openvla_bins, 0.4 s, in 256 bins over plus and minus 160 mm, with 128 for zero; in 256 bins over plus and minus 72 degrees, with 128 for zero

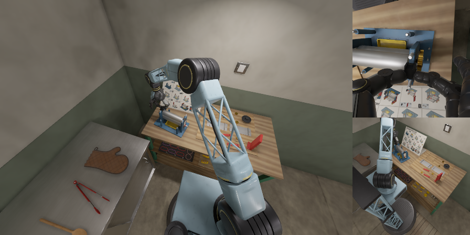R -121 -83 995, 14 68 72, -86 -27 43, 14, tips 0 -22 158, 30 94 176, 0 15 160, -30 95 176. Base. Head 17 52. Camera 1774, 1 -62 -79

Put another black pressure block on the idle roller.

128 133 134 128 128 128 1 128 128 128 128 128 128 128 128 128 128 128 128 128 128 128 128 128
